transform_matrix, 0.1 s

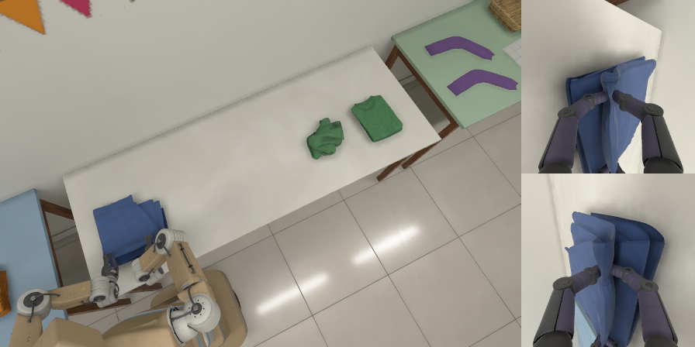R 424 -87 57, 77 1 -64, -64 -1 -77, 3, tips 0 -11 144, 0 8 143. L 423 109 57, 77 1 -64, 64 0 77, 3, tips 0 12 145, 0 -7 143. Base. Camera 27 -501 1512, 30 -12 -94, -43 -90 -2
right matrix: 0.011 -0.643 0.766 0.424 -1.000 -0.007 0.008 -0.087 0.001 -0.766 -0.643 0.057; gripper: 0.003; thumb: 0.000 -0.011 0.144; index: 0.000 0.008 0.143
left matrix: -0.011 0.644 0.765 0.423 1.000 0.005 0.010 0.109 0.003 0.765 -0.644 0.057; gripper: 0.003; thumb: 0.000 0.012 0.145; index: 0.000 -0.007 0.143
base: 0.000 0.000 0.000

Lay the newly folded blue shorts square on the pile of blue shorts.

right matrix: 0.011 -0.643 0.766 0.421 -1.000 -0.007 0.008 -0.087 0.001 -0.766 -0.643 0.056; gripper: 0.000; thumb: 0.000 0.009 0.134; index: 0.000 -0.018 0.128
left matrix: -0.011 0.643 0.766 0.420 1.000 0.005 0.011 0.109 0.003 0.766 -0.643 0.057; gripper: 0.000; thumb: 0.000 -0.008 0.134; index: 0.000 0.018 0.128
